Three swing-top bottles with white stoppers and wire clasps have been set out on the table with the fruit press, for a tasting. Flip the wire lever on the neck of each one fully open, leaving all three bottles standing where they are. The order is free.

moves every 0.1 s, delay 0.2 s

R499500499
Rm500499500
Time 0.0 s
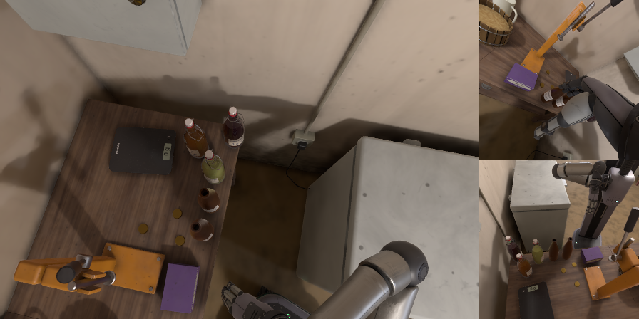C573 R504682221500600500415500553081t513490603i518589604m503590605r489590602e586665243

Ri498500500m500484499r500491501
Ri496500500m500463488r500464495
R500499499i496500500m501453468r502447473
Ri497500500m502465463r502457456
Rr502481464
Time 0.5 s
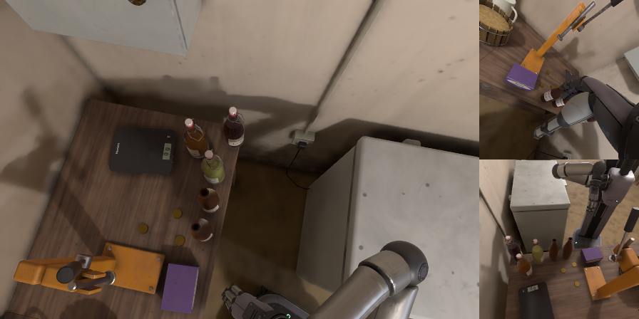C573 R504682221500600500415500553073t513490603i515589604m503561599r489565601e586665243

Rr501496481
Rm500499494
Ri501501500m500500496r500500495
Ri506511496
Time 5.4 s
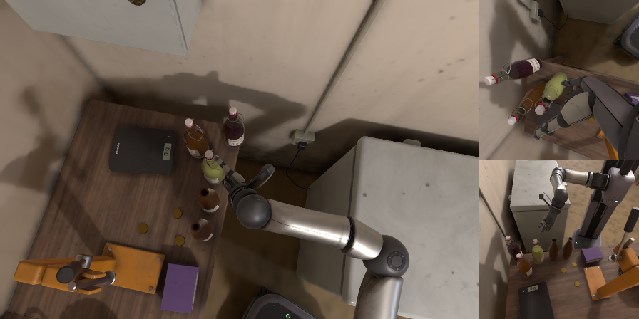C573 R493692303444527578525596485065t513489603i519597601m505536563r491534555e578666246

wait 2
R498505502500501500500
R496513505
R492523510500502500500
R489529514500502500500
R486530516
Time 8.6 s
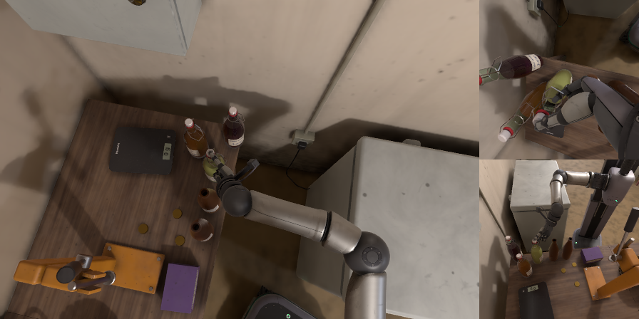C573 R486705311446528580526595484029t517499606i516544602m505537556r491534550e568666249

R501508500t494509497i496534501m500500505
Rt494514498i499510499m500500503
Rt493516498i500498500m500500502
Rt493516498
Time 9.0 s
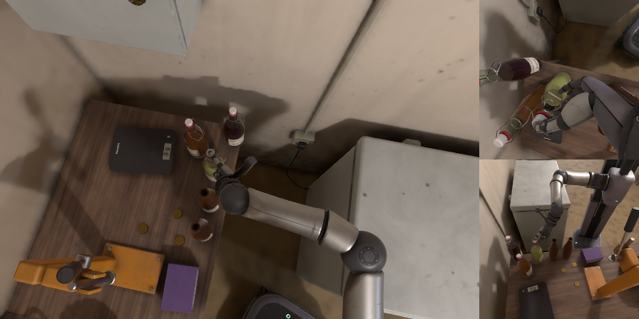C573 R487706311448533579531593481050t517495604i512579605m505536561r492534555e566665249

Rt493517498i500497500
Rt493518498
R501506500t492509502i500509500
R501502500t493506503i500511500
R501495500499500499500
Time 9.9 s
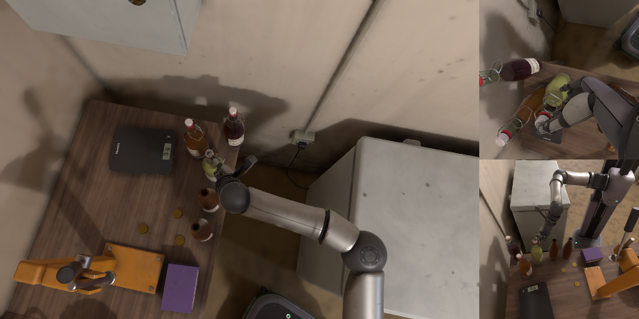C573 R487704311448534578531593480050t509498605i512586605m505536563r491534555e566665249

R504476498t505491499
R502482498t505492499
R500489498
R500494499i500499500
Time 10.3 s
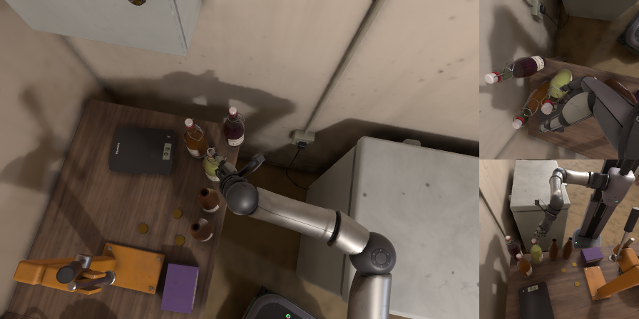C573 R489695311446528579525596484051t510497605i512586605m505536563r491534555e571664248

hold
hold
hold
R504499494t500497499i500502499
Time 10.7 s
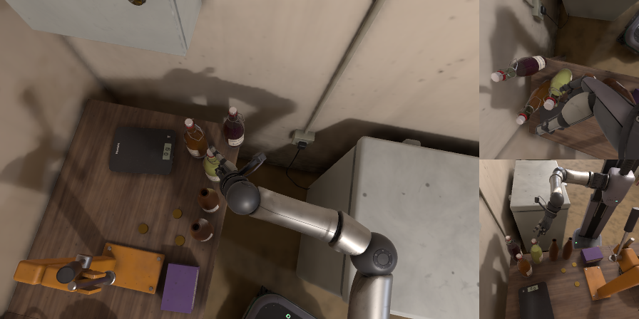C573 R489693310446527580524596484055t512494604i512585605m505536563r491534555e571664248

R509500491501500500500t500496499i500504499
R517502495501498500500
R523504504502496500500
R525505522504493500500
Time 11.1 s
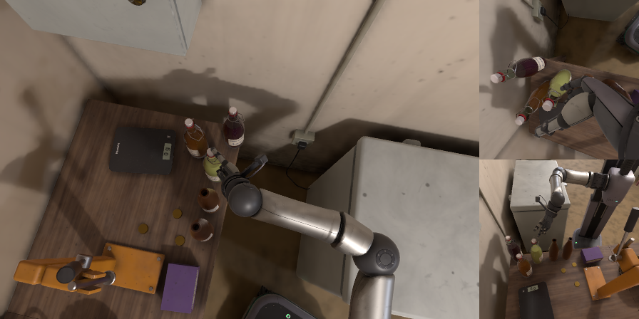C573 R490693309446527580524596484059t512491604i512589604m505536563r491534555e572664248

R525507537505490499500
R524508548505489499500
R525508552505488499500
R525508552506488500500
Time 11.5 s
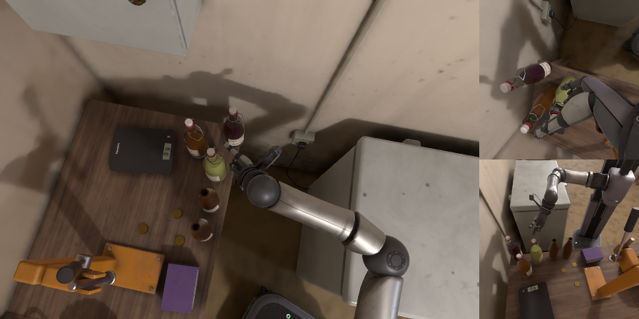C573 R498695317439524576526596490061t512490603i512590604m505536563r491534555e579668246

R525507551506488500500
R522506546506489499500
R519505539505491499500
R514503528504493499500
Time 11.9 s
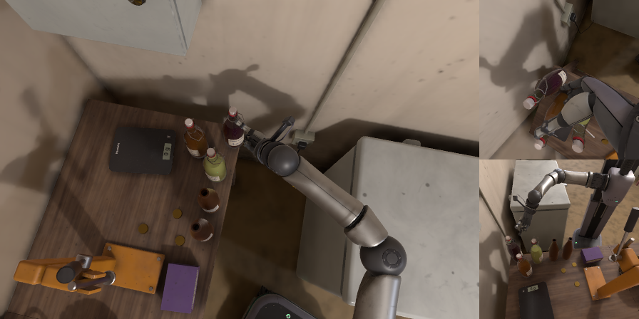C573 R506698334429521568527596499061t512490603i512590604m505536563r491534555e578669247

R509502518
R505500510502497500500
R502500505
hold
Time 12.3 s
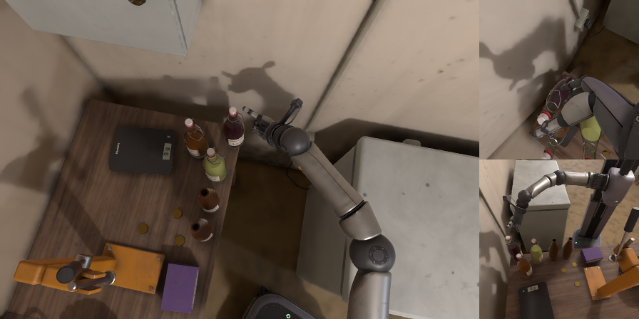C573 R511699343425519563528596505061t512490603i512590604m505536563r491534555e572669248

hold
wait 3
R500498498
R501498498
hold
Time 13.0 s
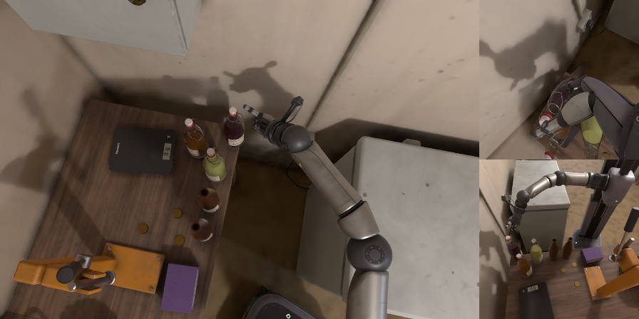C573 R511699345424518562528596506061t512490603i512590604m505536563r491534555e571669248

hold
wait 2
Ri506510496
hold
Ri505508496
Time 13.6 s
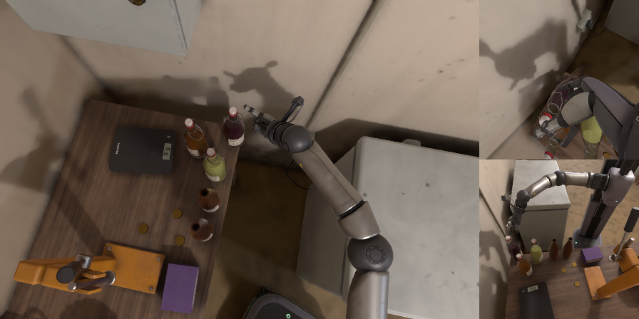C573 R512699345424518562528596506061t512490603i512590604m505536563r491534555e571669248

hold
hold
hold
hold
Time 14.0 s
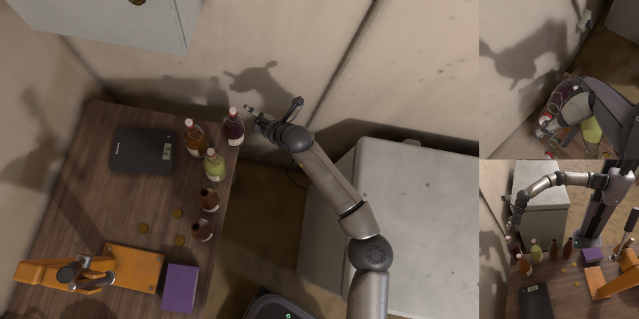C573 R512699345424518562528596506065t512490603i518597601m505536563r491534555e571669248

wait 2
R495504501
R489510503
R482517505
R478520506
R481518504
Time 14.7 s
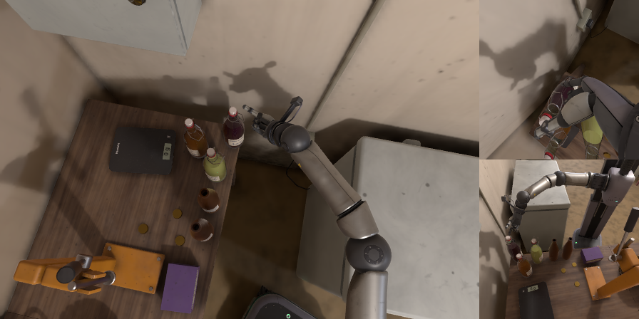C573 R510700345424518562527596506064t512490603i518596601m505536563r491534555e569669249

R485514501
R492508499
R497504498
hold
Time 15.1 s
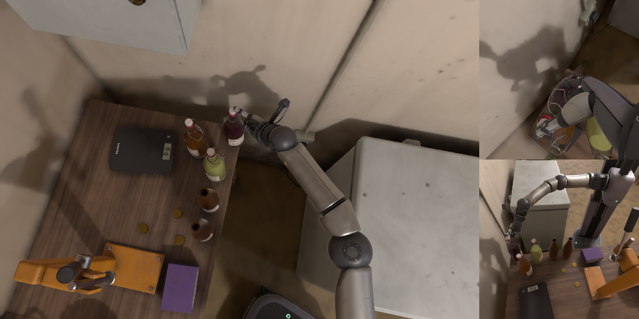C573 R504707347424518562528596506064t512490603i518596601m505536563r491534555e561671250

hold
hold
hold
Ri494485504
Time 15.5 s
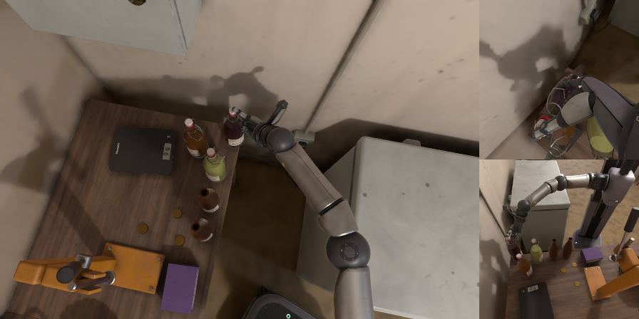C573 R503708347424518562527596506067t514487602i518596601m505536563r491534555e561672250

R499501499i494481504
hold
Rt499512503i498494501m500500499
Rt500529505i500482502m500500498r500500498
Rt501545503i501466500m500500497
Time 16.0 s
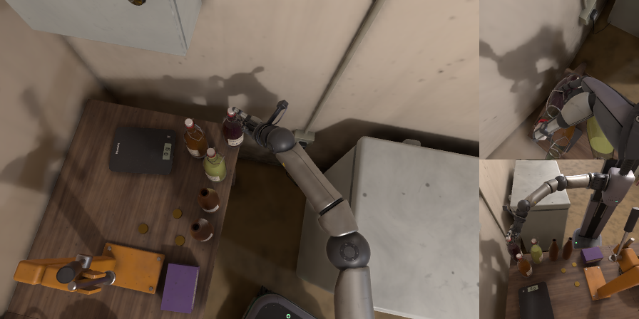C573 R504708347424518562528596506061t513486602i514581605m505536563r491534555e560672250

R498500498t500547501i501460498m500500497r500500497
Rt500551498i502456495m500500497
Rt501541494i502465493m500500497r500500498
Rt499478499i498527500m500500504r500500503
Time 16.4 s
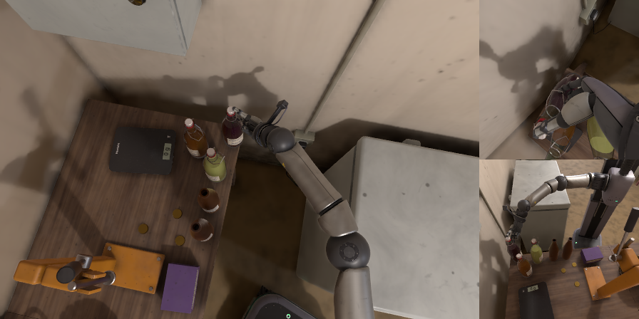C573 R504708347424518562528596506041t514501606i514571607m505536560r492534553e560672250

R501497498501500499500
R501497498501500497500t498470500m500500502
R501498499502500495500t498481498i499513499m500500501
R501500500502500494500t498488498i499511499
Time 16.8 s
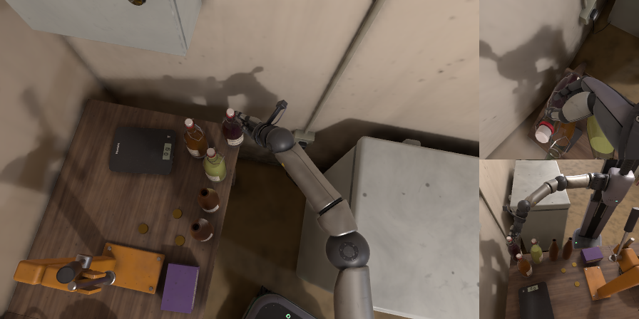C573 R503708347424518562528596506021t514516606i514563606m505536561r492534554e560672250

R501500500502500494500i498511499
R501500499502500494500i499513499
Rt495496499i499514499
Rt494497499i500514498
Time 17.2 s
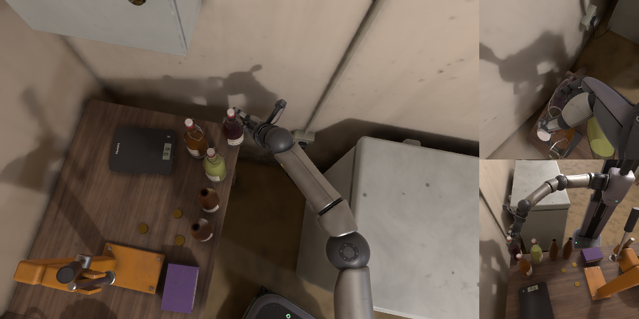C573 R504707347425521563533594508039t516500604i513568606m505536562r491534555e560671250

Rt493498499i500515498
R501502499t492498499i500516498
Rt491499499i500516498
Rt491499499i501517497
Rt491499499i501517497
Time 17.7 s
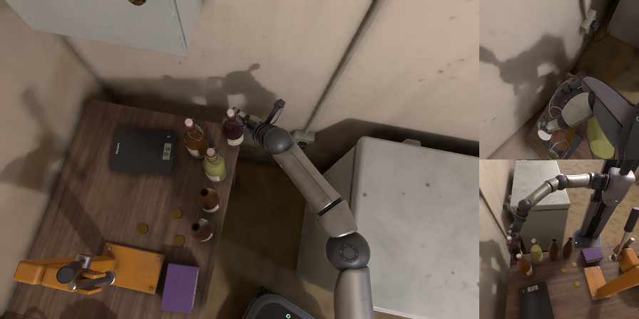C573 R504707347426522563535593509040t516501604i512570605m505536562r491534555e560670250

Rt492500499i500517497
Rt495501500i499512498
Rt498503500i500493501
Rt500504500i500488502
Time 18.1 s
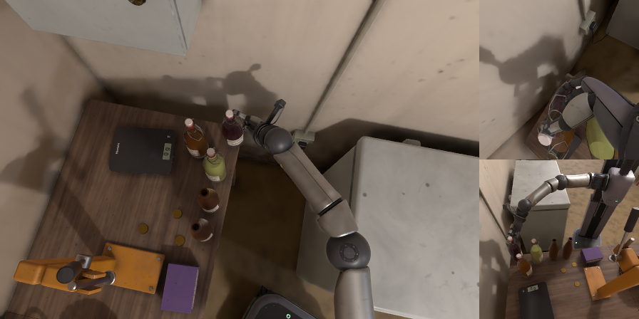C573 R504707347426523563536593509047t509501603i513585603m505536562r491534555e560670250

R501498499t500493501i500500502
R503499500t500488500i500509500
R505498501t502487499
R507498501t502490497
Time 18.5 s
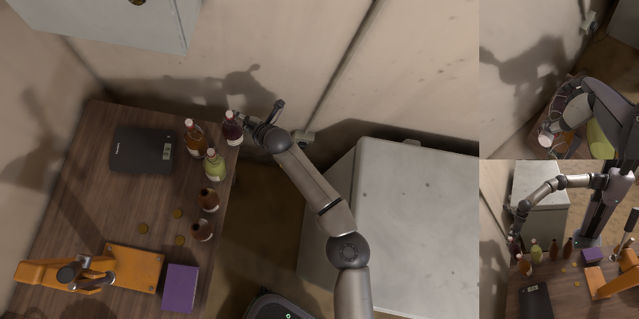C573 R504708347426523563536593509043t509503604i513580605m505536562r491534555e560670250

R508497501t502493498
R508497501t501495498
R509494499499499501500t501498499
R509490496498496503500t500501501
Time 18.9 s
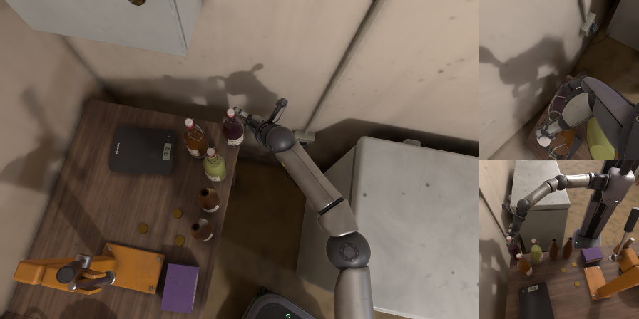C573 R506707348426523563536593509061t512489603i513588604m505536562r491534555e560670250

R510487494496494505500t500502502
R509486492496494506500
R507487493496495505500
R504491494498496504500
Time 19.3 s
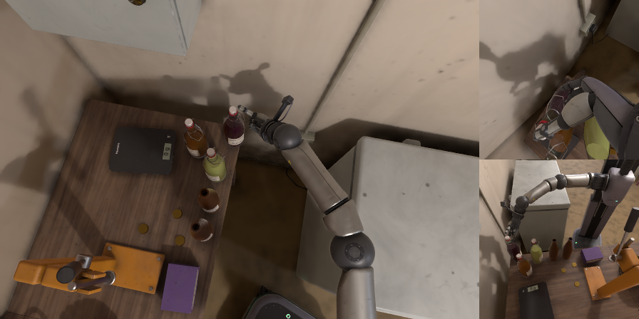C573 R509705348423522560533594508062t513487602i513588604m505536562r491534555e563670250

R502494496
hold
hold
hold
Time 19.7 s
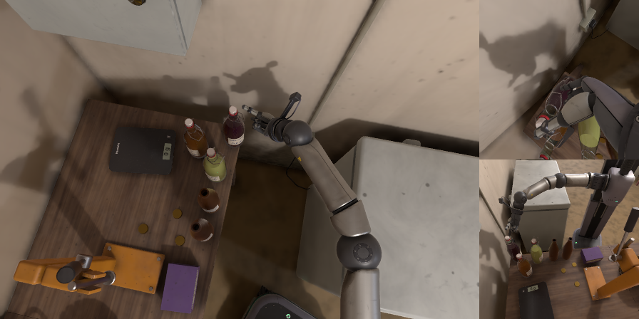C573 R511702346419520555528596507061t513489603i513588604m505536562r491534555e566670249

Ri505507498
Ri506509496
Ri505509496
Ri502508496
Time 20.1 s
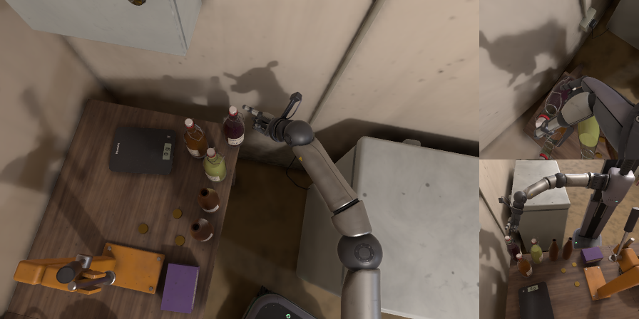C573 R511702346419520555528596507062t513489603i515591603m505536562r491534555e566670249

hold
hold
hold
hold
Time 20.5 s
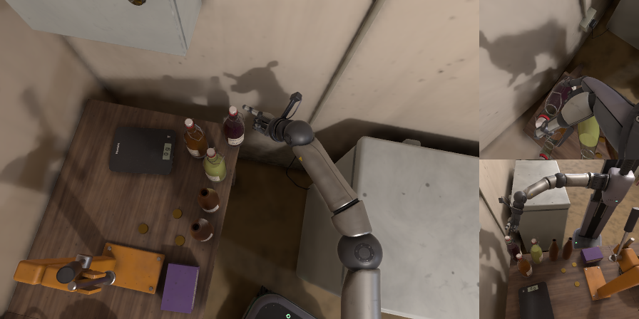C573 R511702346419520555528596507065t513489603i519597601m505536562r491534555e566670249

hold
R495502500499501500500
R490506502499502500500
R483511503
R479513503500502500500
R482513502500502500500
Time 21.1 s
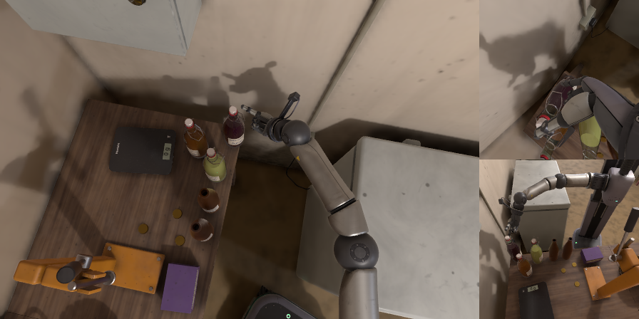C573 R509703347420520556528596505065t513489603i519598600m505536562r491534555e564670249

R488510500
R494506499
R498503498
hold
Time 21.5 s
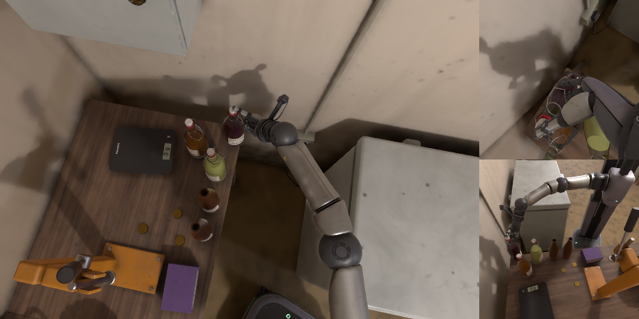C573 R504707348421520557528596505066t513489603i519598600m505536562r491534555e557672250

R499501498500500500500
hold
hold
hold
R500500499i494484505
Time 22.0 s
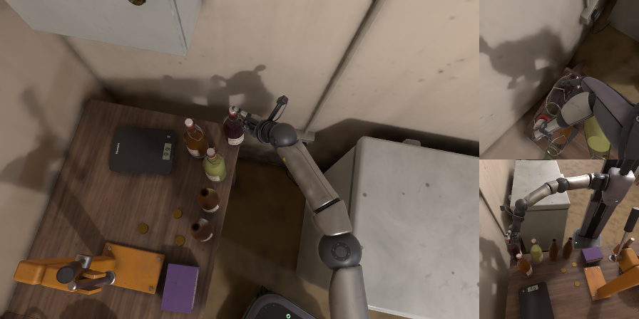C573 R503708348421520558528596505068t514487602i519598600m505536562r491534555e556673250

R500501499i494480505
Ri496484503
Rt499513504i498497501
Rt500528506i500482502m500500498r500500498
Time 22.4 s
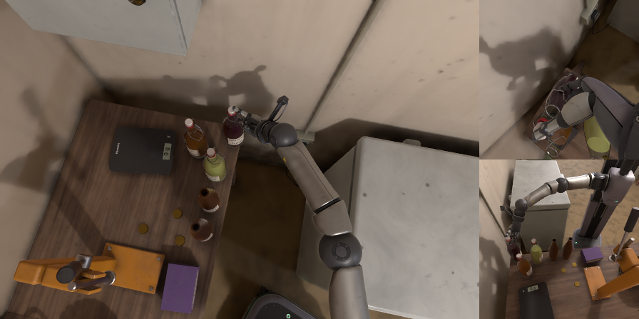C573 R504708348421520558528596505062t513485602i514582606m505536562r491534555e557673250

Rt501544503i501466499m500500497
R498501499t500547501i501459497r500500497
Rt502536494i502471493m500500497
R500497498t499484498i498525499m500500503r500500503
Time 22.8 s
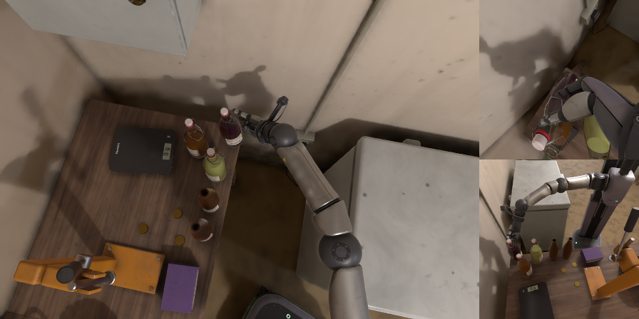C573 R503709348421520557528596505018t514516607i514556608m505536560r491534553e557673250

Rt497470499i498531501r500500503
Ri498528500
Rt497481498i499515498
Rt497488498i499514498
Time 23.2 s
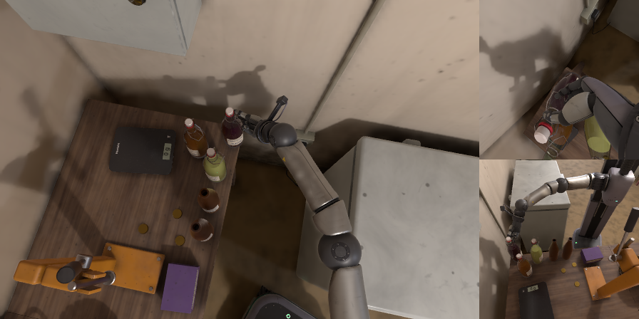C573 R503708348421520558528596505025t515512605i513564606m505536562r491534555e556673250

Rt497491499i499515498
Ri499516498
Rt496496500i499517498
R499501499t494492499i499523497
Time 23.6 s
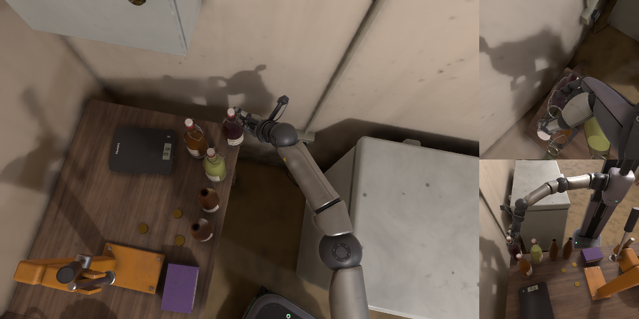C573 R504707348421520558527596505040t516500604i513568605m505536562r491534555e556673250

R500499499i499525496
R500496499t493493498i499526495
R501495500t492495499i499525494
R501494500t498502500i497522493
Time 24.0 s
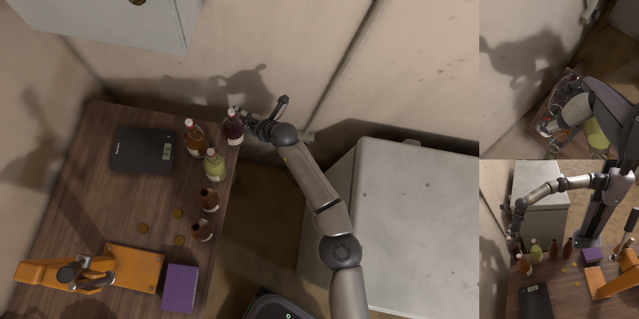C573 R504706348421519558527596505049t514494604i514575606m505536562r491534555e556672250

R504493500t502506501
R508494500t504506502i497515494
R512495501t503504501i497510495
R515496502i498506497
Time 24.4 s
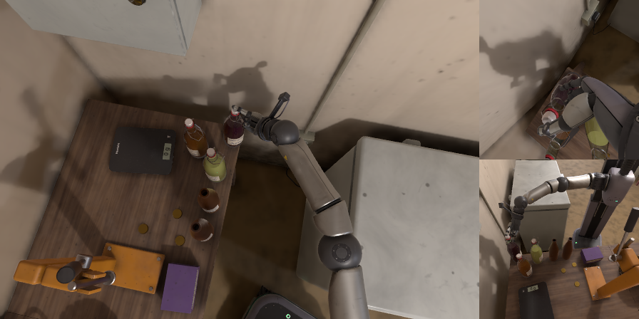C573 R504703348421520558527596505054t510496604i513588603m505536562r491534555e556671250

R516497502i500503499
R513497502i501499501
R509498500i501496502
R505498499i502493502
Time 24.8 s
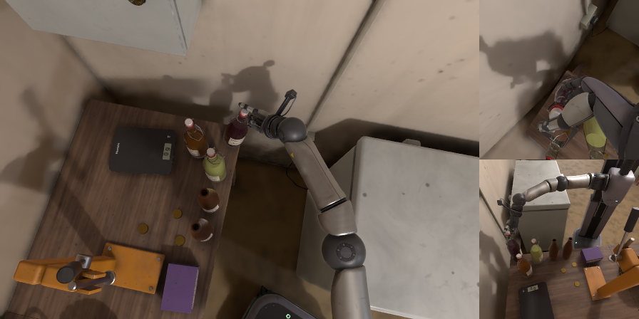C573 R509702349421520558528596505053t513499604i510593601m505536562r491534555e558671250

Ri501490503
Ri501491502
hold
hold
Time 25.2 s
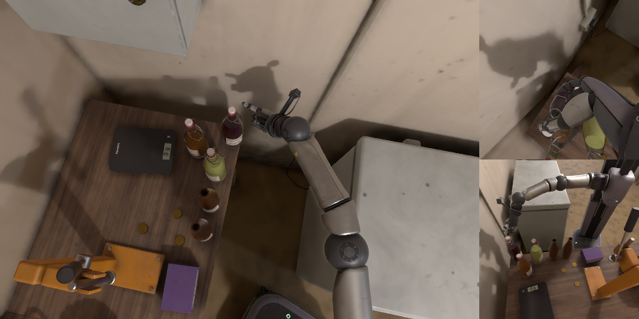C573 R511702349421520558528596505049t513499604i512584604m505536562r491534555e559671250

hold
hold
Rt499496500i504502500
Rt498491499i506513497
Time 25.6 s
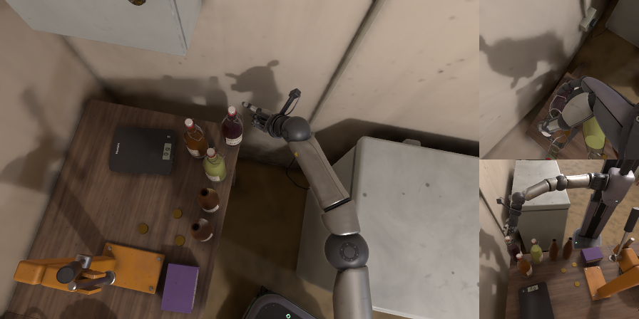C573 R511702349421520558528596505047t513499604i512580605m505536562r491534555e559671250

Ri505514497
Ri503512497
Ri502509496
hold
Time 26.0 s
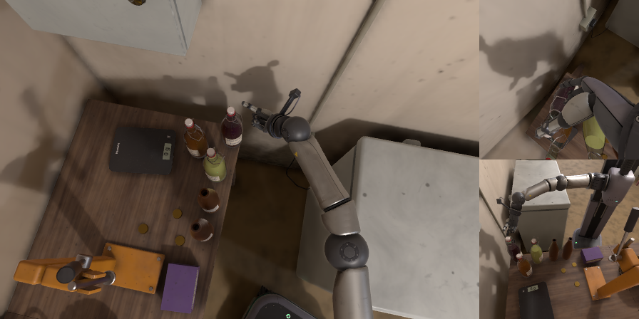C573 R511702349421520558528596505062t511490603i518593602m505536562r491534555e559671250

Ri500504498
hold
hold
R494502497500501499500
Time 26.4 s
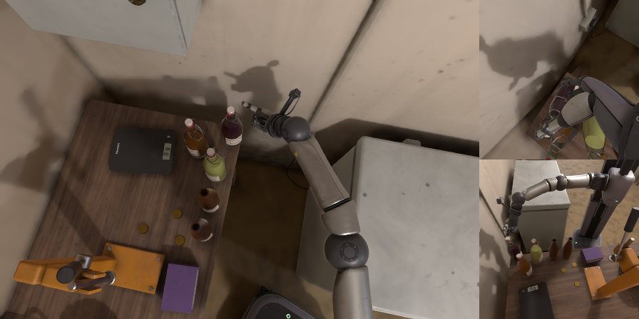C573 R510702349421520558528596505065t511490603i519598600m505536562r491534555e559671250

R487505495
R479509493500502497500
R476510493500502497500
R479511494
